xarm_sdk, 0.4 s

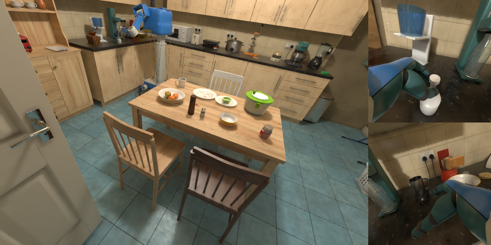R 478 -202 171, 39 73 -56, 88 -47 0, 96, tips 15 -12 123, 21 106 124, 4 106 125. L 467 314 104, 46 -62 -64, -83 -56 -6, 22, tips 15 -28 124, 21 -65 126, 4 -65 125. Base. Camera -1747 2120 525, 36 -73 -58, -85 -51 12
right.set_servo_cartesian([478.0, -201.9, 171.2, -179.9, -55.9, 62.0])
right.set_gripper_position(850)
right.move_thumb(15.0, -12.0, 123.1)
right.move_index(21.2, 105.6, 124.2)
right.move_middle(4.0, 106.3, 125.3)
left.set_servo_cartesian([467.5, 314.0, 103.6, -175.1, -50.1, -59.9])
left.set_gripper_position(197)
left.move_thumb(14.8, -27.9, 124.3)
left.move_index(21.0, -65.0, 125.6)
left.move_middle(4.5, -65.2, 125.2)
base.move(0.0, 0.0, 0.0)

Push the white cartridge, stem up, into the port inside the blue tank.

right.set_servo_cartesian([478.1, -201.6, 171.2, -179.9, -55.9, 62.1])
left.set_servo_cartesian([469.6, 311.7, 103.0, -168.8, -49.5, -62.7])
left.set_gripper_position(185)
left.move_thumb(14.7, -28.3, 124.3)
left.move_index(21.0, -65.2, 125.6)
left.move_middle(4.5, -65.8, 125.3)
